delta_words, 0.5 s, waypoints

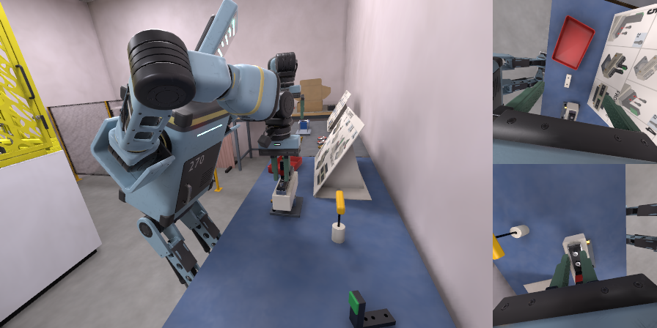R 76 277 602, 1 100 0, -94 1 33, 20. L 156 159 942, 0 100 -1, 95 0 -32, 110. Base. Camera 430, -4 35 94, 99 10 0

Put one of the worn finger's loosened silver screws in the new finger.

R down 16 near 1 tipaway 0 L right 0
